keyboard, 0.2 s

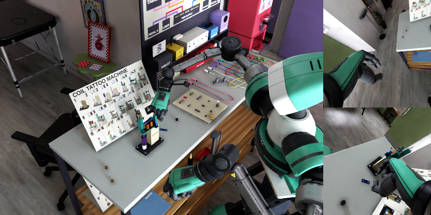R 6 964 1059, 0 100 0, -35 0 -94, 9, tips 17 30 107, 18 64 108, 6 44 74, -10 41 66, -21 39 60. L 57 753 493, 0 100 0, 99 0 -10, 21, tips 15 -29 124, 24 -65 125, 6 -65 126, -10 -40 66, -21 -40 59. Base. Camera 1950, 0 65 76, 100 0 0

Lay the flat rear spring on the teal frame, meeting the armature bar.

R> a1 f34 w1 q4 z2 thumb 0 -1 -1
